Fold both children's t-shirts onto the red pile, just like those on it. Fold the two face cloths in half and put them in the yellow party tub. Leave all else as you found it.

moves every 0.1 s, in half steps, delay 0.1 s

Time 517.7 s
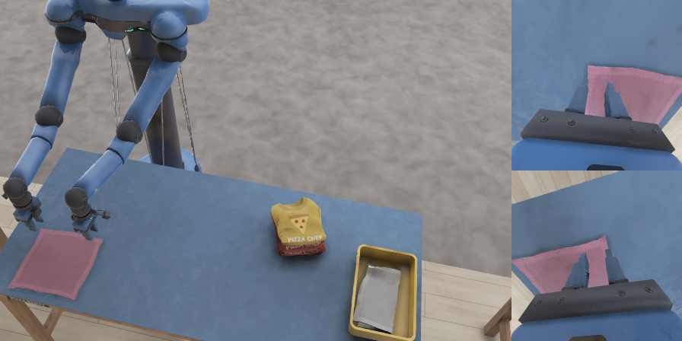C550 R294906519500600500527500596032e306837597 L349906509500600500475500403032e386838580

R500538500e500540500 L500536500e500540500
R500536500e500540500 L499536503e500540500
R501528502e501542502 L499530503e498540501
R501516502e501534502 L500518500e500532500
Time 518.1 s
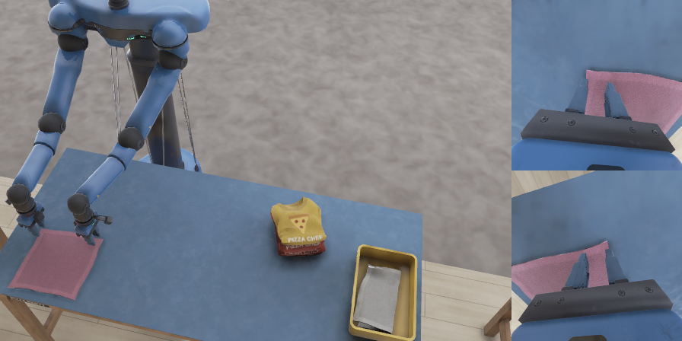C550 R294914518500600500527500596032e306846597 L349914509500600500475500403032e386847580

R500506500
hold
hold
hold
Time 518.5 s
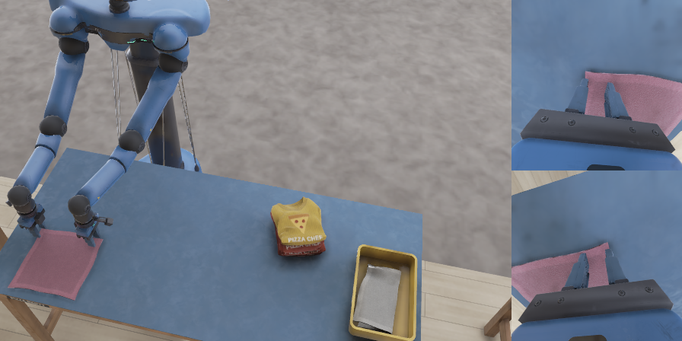C550 R294916518500600500527500596032e306850597 L349916508500600500475500403032e386851580

hold
R501504502 L500504500
R499512503 L501512502
R498520501 L500518500
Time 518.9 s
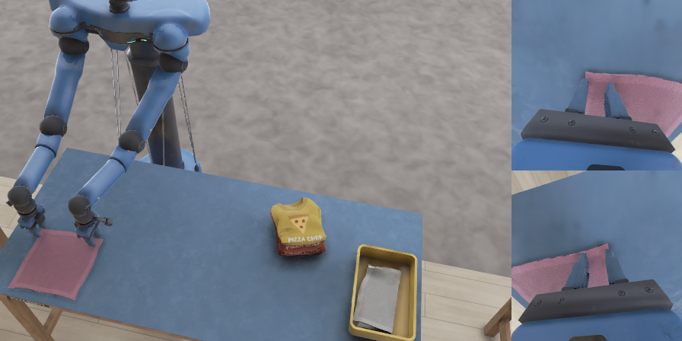C550 R294916519500600500527500596032e306850597 L349917509500600500475500403032e386851580

R498522501 L500522500
R498520501 L500520500
R498516501 L501514502
R498512501 L501508502
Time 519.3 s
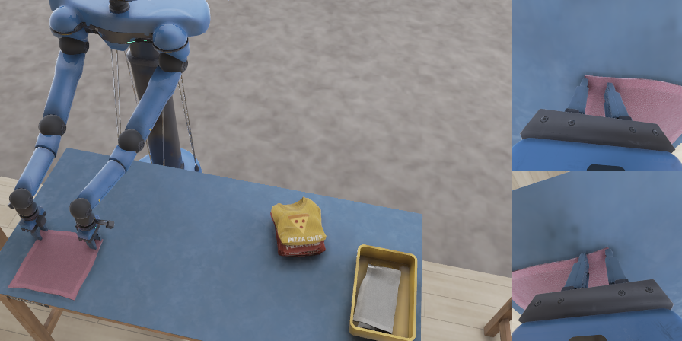C550 R294921519500600500527500596032e306848597 L349920509500600500475500403032e385850579

R500516500
hold
hold
R499514503 L500510500
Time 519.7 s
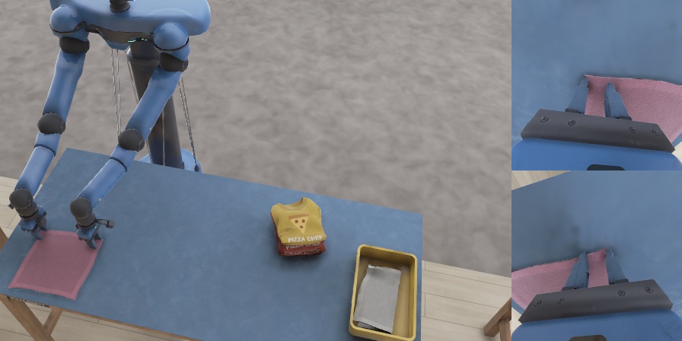C550 R294921519500600499527500596032e305846596 L349920509499600499475499403032e385849579

hold
R498512501
hold
hold
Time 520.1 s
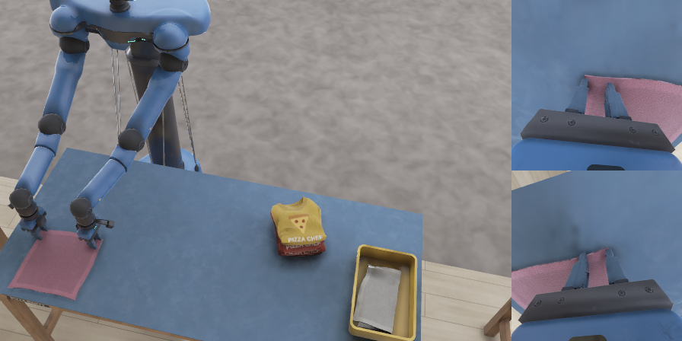C550 R294921519500600499526501596032e305847596 L349921509499600499475499403032e385849579

L502510499
hold
hold
R498512501503502501492 L500510500501500497492
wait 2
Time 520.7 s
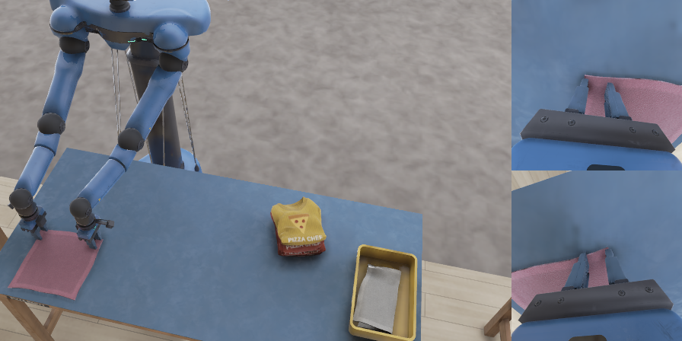C550 R294921519500600500527500596032e305846596 L349921509500600499475500403032e385849579

hold
R499512503500500500492
L503510501502500499492
R499512503503500501493
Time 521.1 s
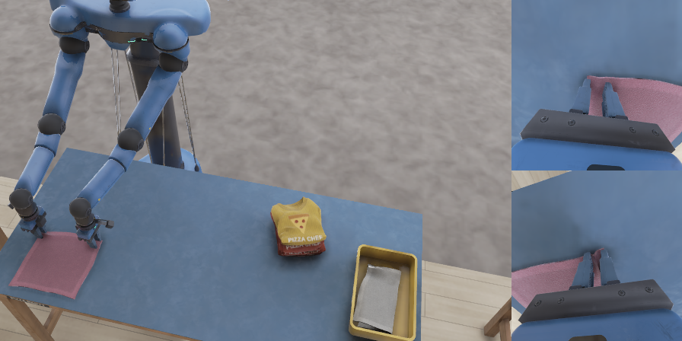C550 R294921519500600499527501596017e305847596 L349920509500600499475499403019e385849579

L503512501502500499493
R501510502501500502496
L503510501500500500496
R499512503502500499497
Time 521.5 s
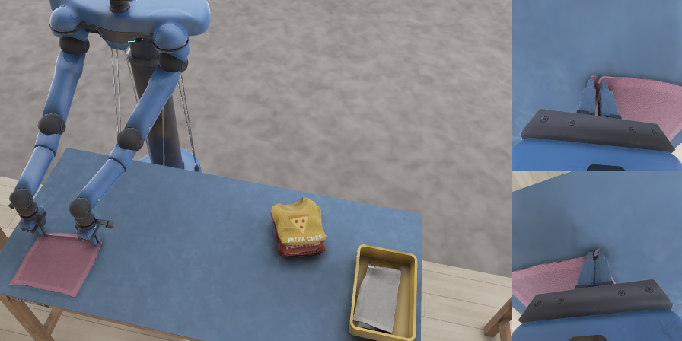C550 R294921519499600499527501596005e305847596 L349920508500600499475499403006e385848578

L501510502502500499497
hold
hold
L503510501
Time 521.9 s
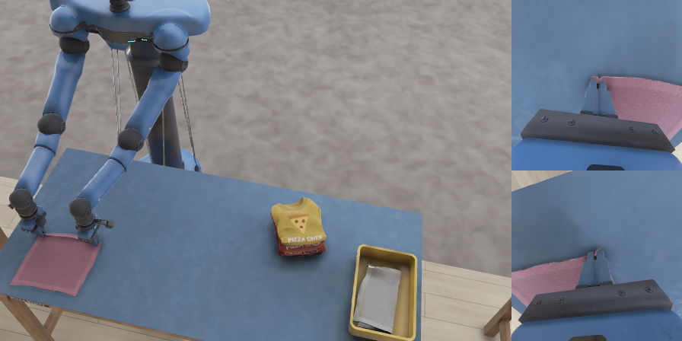C550 R294921519500600499527500596004e305846596 L349921508500600499475499403004e385848579

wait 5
R499514503
hold
R499512503
L503512501
hold
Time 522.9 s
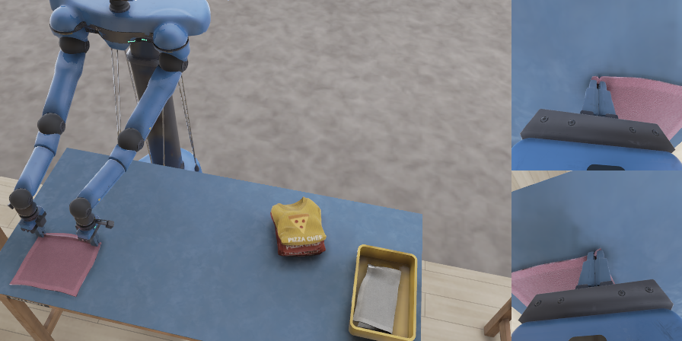C550 R294921519500600499527500596004e305846596 L349921508500600499475499403004e385849579

hold
L503510501
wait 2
R500500500495498503500 L500498496496498500500
R500488496489496504500 L500486491488498502500
R499478494484496504500 L500476491484498504500
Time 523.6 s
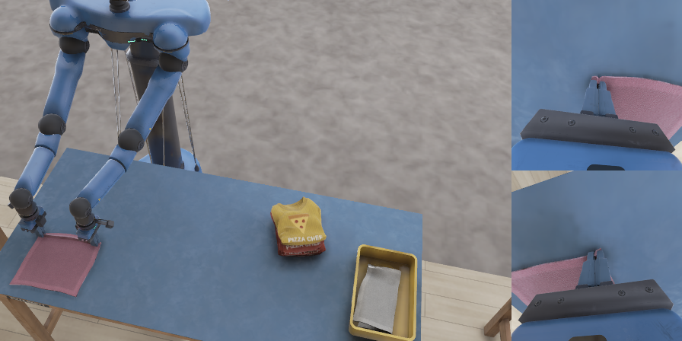C550 R294921518499600498527502596004e306850598 L349920508500600498475498403004e385851580

R500468496484496504500 L501470493484498504500
R499468498484496504500 L500468491486498503500
R498472496485496506500 L498472492486498503500
R498486496 L499484494
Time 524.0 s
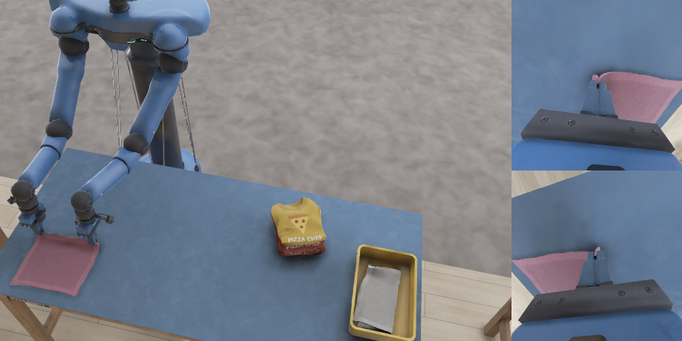C550 R294914517497599486524514596004e307862604 L349914506497599486477486404004e387860585

R499496498 L501498497497500499500
hold
L500500500
hold
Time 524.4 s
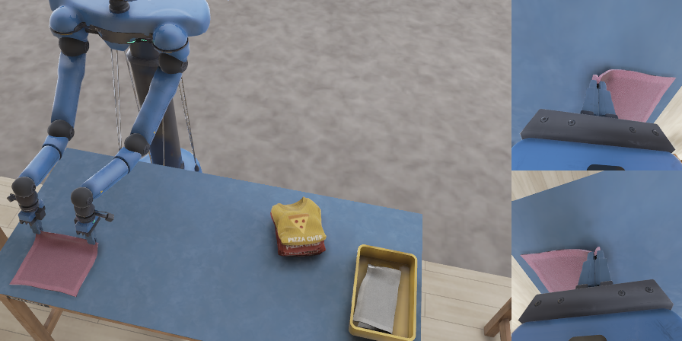C550 R293913517495598483523518596004e307864605 L349912505496598482477482404004e388862586

hold
hold
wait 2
R498498501 L500498500
R498490501e499496503 L501490502e501494502
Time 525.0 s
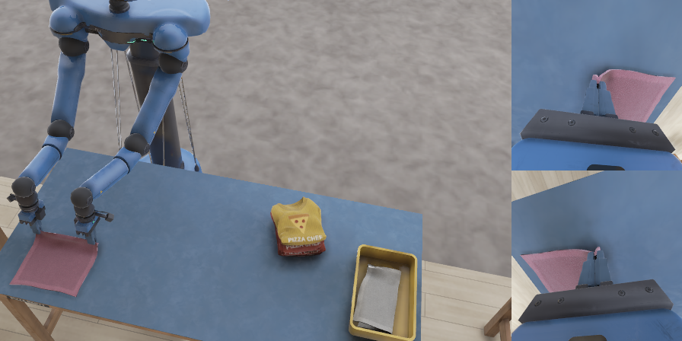C550 R293913517495598483523518596004e307864605 L349912505496598482477482404004e388862586

R500480500e499484503 L501480502e501484502
R500472500e499474503 L500472500e501472502
R500464500e499468503 L501464502e500466500
R501456502e499464503 L501454502e501464502
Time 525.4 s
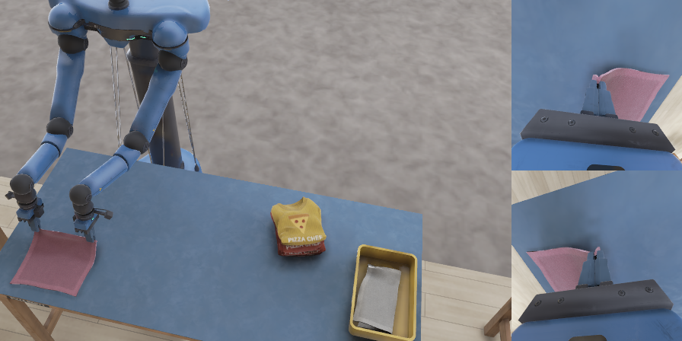C550 R293908517495598483523518596004e307860605 L349907505496598482477482404004e388859586

R501452502e499464503 L500454500e500462500
R500458500e499464503 L500460500e500464500
R499466498e499466503 L500464500e501466502
R498468501e499468503 L500468500e501466502
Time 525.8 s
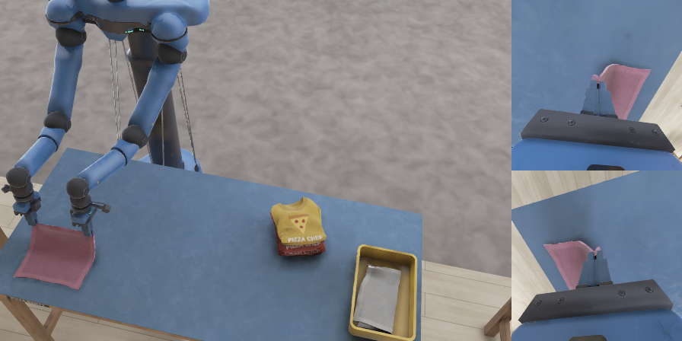C550 R293898517495598483523518596004e307852605 L349898505496598482477482404004e388850586

R498464501e499466503 L500464500e501466502
R500462500e499466503 L501462502e501466502
R500464500e499466503 L501464502e501466502
R500468500e499466503 L500468500e501466502
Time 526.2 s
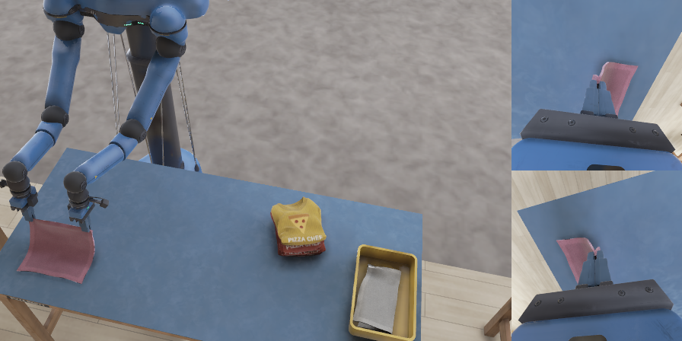C550 R293890517495598483523518596004e307844605 L349890505496598482477482404004e388843586

R500466500e499468503 L502466499e501464502
R500464500e499466503 L502464499e501464502
R500464500e499466503 L500464500e501464502
R501464502e499466503 L501464502e501466502
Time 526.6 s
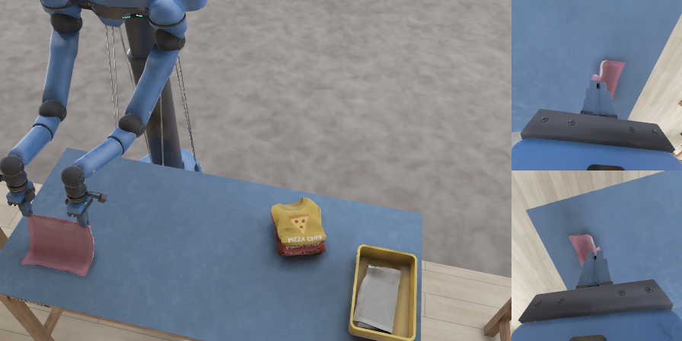C550 R293883517495598483523518596004e307836605 L349882505496598482477482404004e388835586

R501462502e499466503 L501462502e501464502
R500464500e499464503 L500464500e501464502
R498464501e499466503 L500464500e501464502
R498462501e499466503 L500462500e501464502
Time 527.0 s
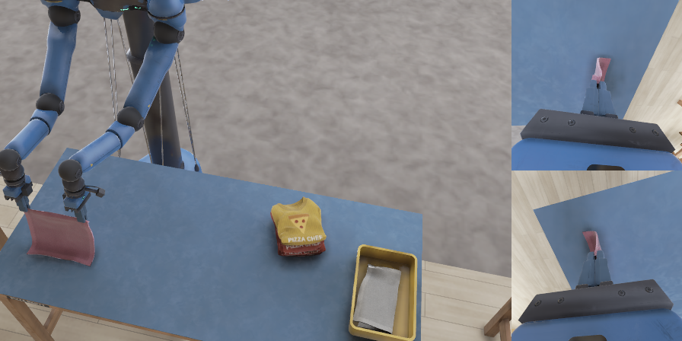C550 R293875517495598483523518596004e307828605 L349874505496598482477482404004e388827586

R500464500e499466503 L500464500e501464502
R500464500498500501500e499466503 L500464500e501464502
R500462500e499464503 L501462502e501464502
R500462500e498462501 L501462502e501462502
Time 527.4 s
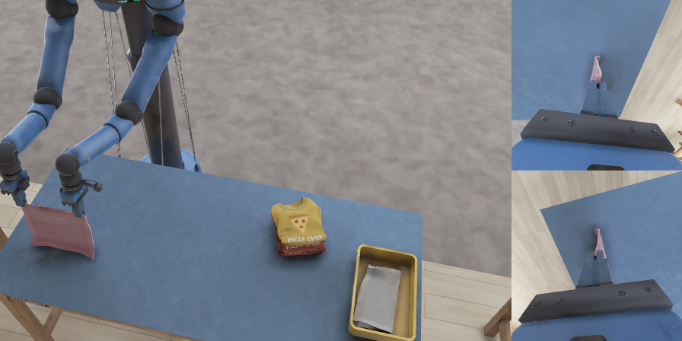C550 R293866517495598482523518596004e307820605 L349866505496598482477482404004e388818586

R500460500e500460500 L501462502e501462502
R500458500e498460501 L500458500e500462500
R500460500e498462501 L500460500e500462500
R501468502e498464501 L500468500e501464502
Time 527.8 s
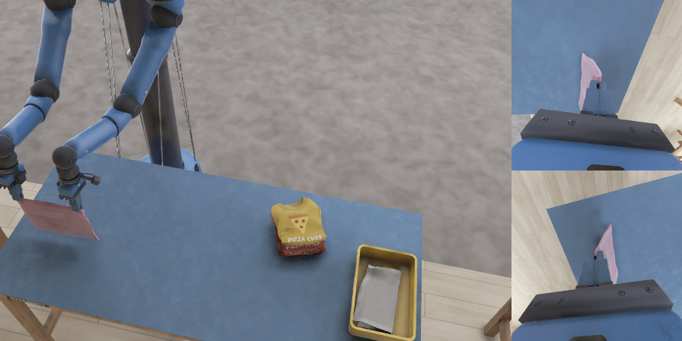C550 R293858516495598482523519596004e307811605 L349857505496598482477482404004e388810586

R501478502e499468503 L500478500e501468502
R500488500e499480503 L501488502e501482502
hold
R498498501
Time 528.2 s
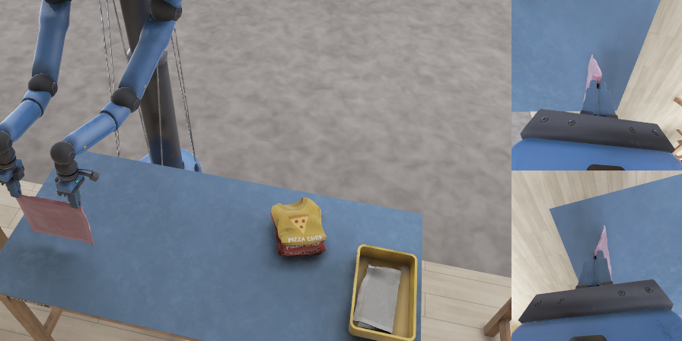C550 R293854517495598482523519596004e307805606 L349853505497598482477482404004e388803586

hold
hold
L502496499
hold
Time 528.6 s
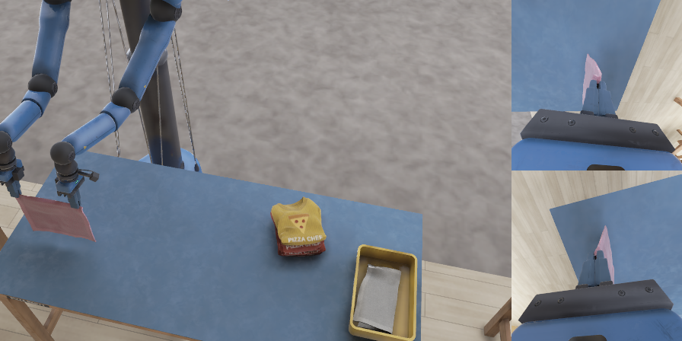C550 R293854517495598482523518596004e307805606 L349853505496598482477482404004e388803586

hold
B499503500
R500498500 B498509500
B497516500
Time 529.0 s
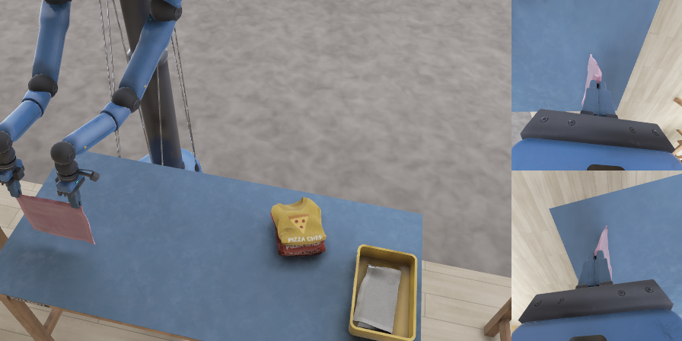C550 R294854517495598482523518596004e308805606 L349853505497598482477482404004e388803586

B496523500
B495529501
L507498501 B494534501
B493538501
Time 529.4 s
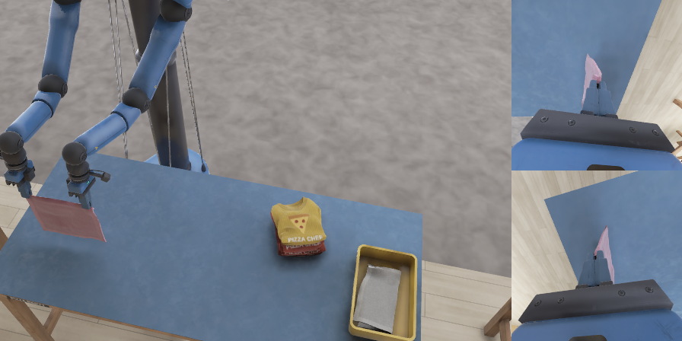C550 R305854516495598482523518596004e317805605 L361853504497598482477482404004e398803585

B492543501
B492548501
B491551500
B490554500
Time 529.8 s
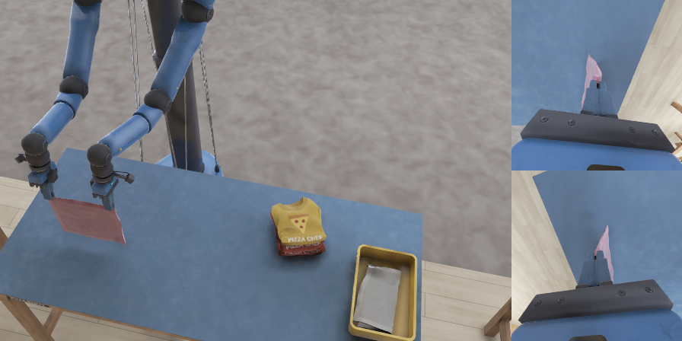C550 R326854514495598482522519596004e337805603 L381853503497598482478482404004e417803584

B490556501
B490558502
B490559501
B489559501
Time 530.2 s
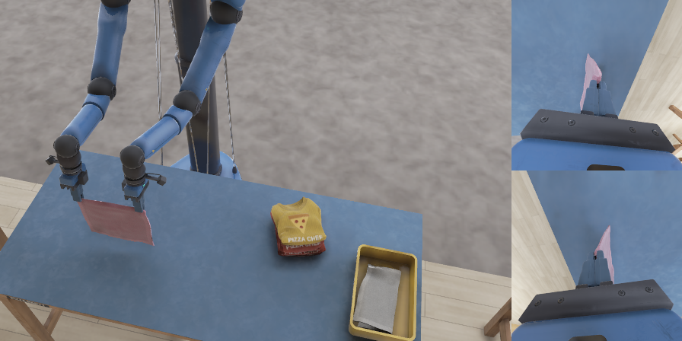C550 R353853512495598482522519596004e363805602 L408853501497598482478482404004e443803582

B489558501
B490557501
B490556501
B490553501
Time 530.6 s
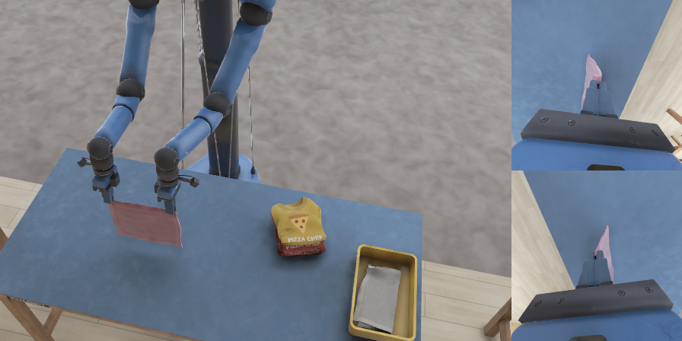C550 R380853510495598482522519596004e389805600 L435853499497598482478482404004e470803581

B491550501
B492546501
B493542501
B494536500
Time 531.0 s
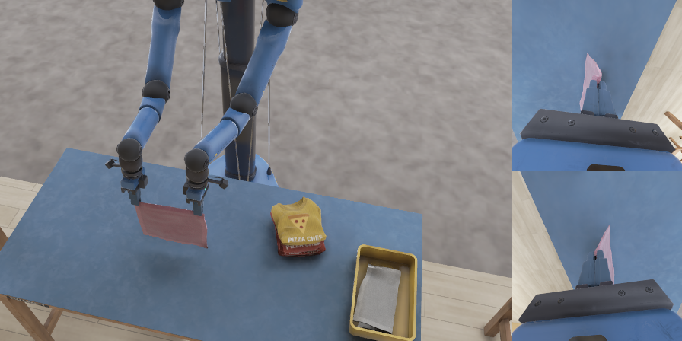C550 R403853509495598482521519596004e413805598 L458853498496598482479482404004e493803580

B495531500
B495525501
B496520501
B497513500
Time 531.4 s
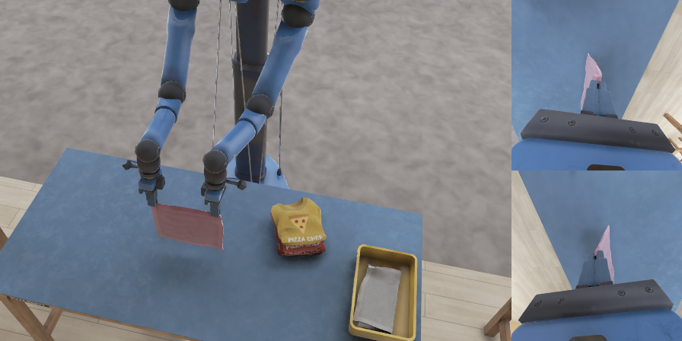C550 R416853508495598482521519596004e427805597 L472853497496598482479482404004e508803579

B499507500
hold
L496500500
hold
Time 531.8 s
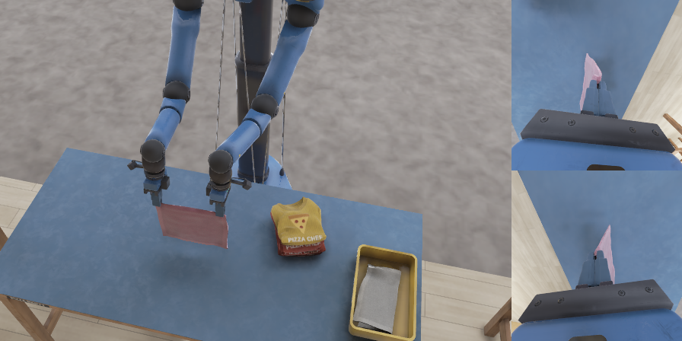C550 R419853508495598482521519596004e431805597 L474853497497598482479482404004e512803579

hold
hold
hold
hold
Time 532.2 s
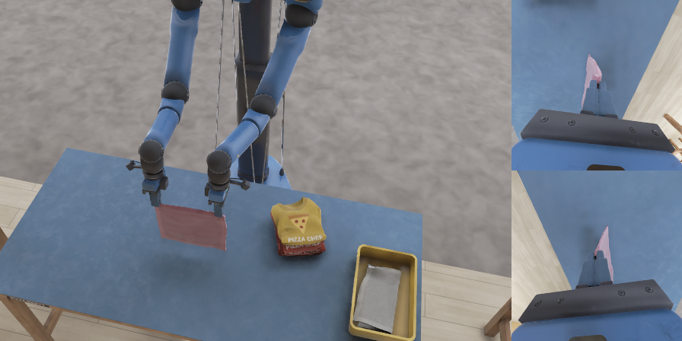C550 R418854508496598482521518596004e431805597 L474853497497598482479482404004e512803579

hold
R506502506497496499500 L505502518497496499500
R513502516496490500500 L513504536496490500500
R521502525492484502500 L518504554494486501500
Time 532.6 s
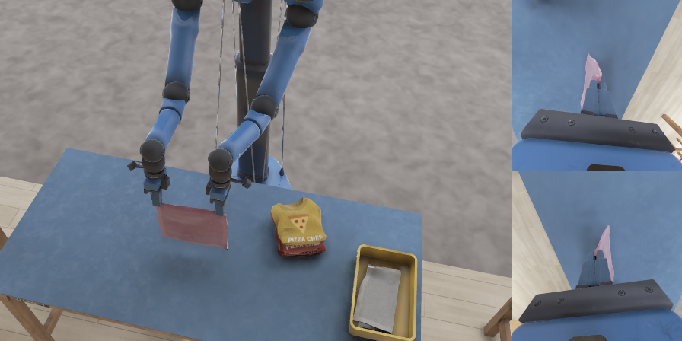C550 R419854509496598481519520596004e431806598 L475854500497598481481481404004e512805580

R525502529491482500500 L523502563491482500500
R524502532491482500500 L523504567491480500500
R522504531491480500500 L520506566491480500500
R518506529491480500500 L517506564491482500500
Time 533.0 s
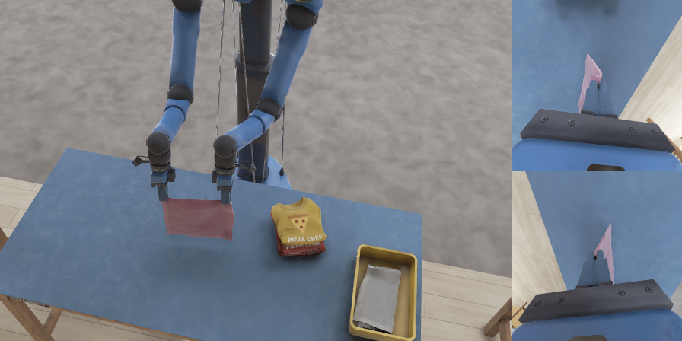C550 R424854515498597474506526596004e433816606 L480854513499597474494474404004e517820593

R514506529491480500500 L516506562491482500500
R512506530491480500500 L515508560493482499500
R511506533491482500500 L513508561493482499500
R509504534493482499500 L510506565493482499500
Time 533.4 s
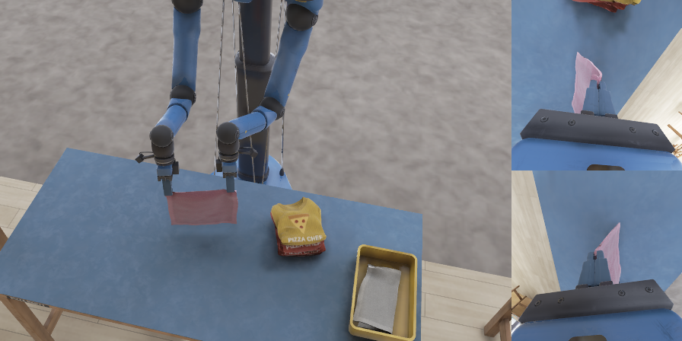C550 R427856522502595467492533594004e434824615 L483856527503595468508468406004e521830607

R506504536493482499500 L507504567493482499500
R499504539495484498500 L498504572493484499500
R494506542494484497500 L490506578495484498500
R490504544494484497500 L482504580494484497500
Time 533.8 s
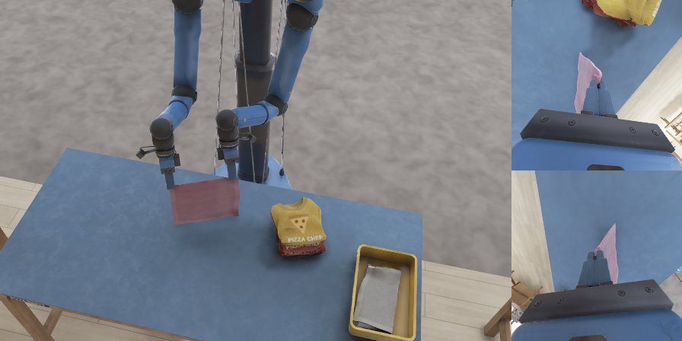C550 R428857530508593463480538591004e434830624 L483857543508593463520462410004e524836619

R488504545495486498500 L477504583494484497500
R486504546493484499500 L474504582495484498500
R486506544492484498500 L472504579495484498500
R485506540494484497500 L471506573494486497500
